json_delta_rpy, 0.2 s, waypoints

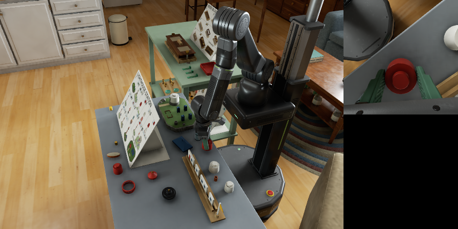R 367 145 790, -16 10 -98, 54 84 0, 48. Base. Camera 815 984 1739, -24 -74 -63, -95 31 -1

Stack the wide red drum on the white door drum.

{"arm": {"position": {"x": 2.1, "y": -25.2, "z": 36.6}, "rotation": {"roll": -0.1, "pitch": 0.1, "yaw": -3.3}, "grip": 0.40}}
